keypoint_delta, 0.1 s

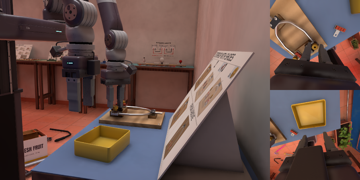R -134 147 586, 0 100 0, -32 0 -95, 56. L -65 200 806, 0 100 0, -86 0 -50, 28. Base. Camera 267, 1 18 98, 100 -3 0

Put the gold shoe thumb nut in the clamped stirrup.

R500500500500500500500500500 L500499501489500507511500493 B500500500
